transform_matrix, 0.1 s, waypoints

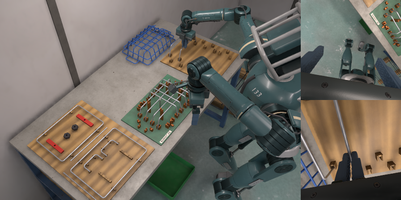R 359 -600 91, 0 0 -100, -82 57 0, 5. L 381 170 429, 0 0 -100, 0 -100 0, 110. Base. Camera 495 849 1290, 4 -64 -77, -100 -3 -3
right matrix: -0.570 -0.822 0.002 0.359 -0.822 0.570 0.004 -0.600 -0.005 0.001 -1.000 0.091; gripper: 0.005
left matrix: 1.000 0.001 0.002 0.381 0.001 -1.000 -0.001 0.170 0.002 0.001 -1.000 0.429; gripper: 0.110
base: 0.000 0.000 0.000

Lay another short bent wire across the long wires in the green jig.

right matrix: -0.569 -0.823 0.002 0.359 -0.823 0.569 -0.006 -0.600 0.004 -0.005 -1.000 0.145; gripper: 0.000
base: 0.000 0.000 0.001
